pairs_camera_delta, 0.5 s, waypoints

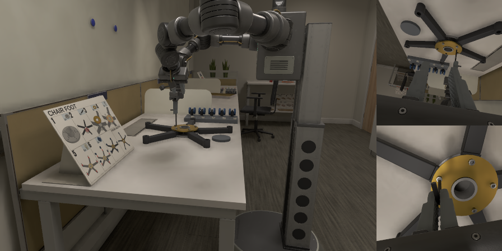R -73 -80 1531, -1 97 24, 15 -24 96, 5. L -41 -148 1137, 17 53 83, -97 -5 23, 30. Base. Camera 429, 0 -97 -24

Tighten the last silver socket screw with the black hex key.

R: position x=+2 y=-4 z=-5 rotation rx=+0.2 ry=-69.7 rz=-16.9 grip=-5 | L: position x=+0 y=+0 z=+0 rotation rx=+0.0 ry=+0.0 rz=+0.1
